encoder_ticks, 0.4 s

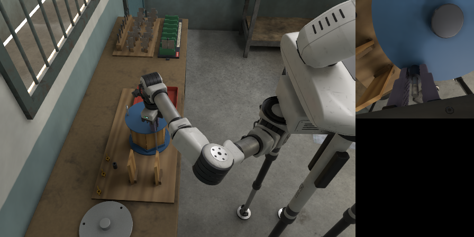R joints -49 108 80 110 69 92 -41, 681 -75 1004, 0 0 -100, -38 -93 0, 18. Torso joints 599. Camera 585 653 1829, 0 -68 -73, -100 -2 1
1496,3282,2961,3301,2838,3100,1576,18,599

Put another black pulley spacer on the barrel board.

1496,3290,2950,3294,2828,3109,1579,0,599
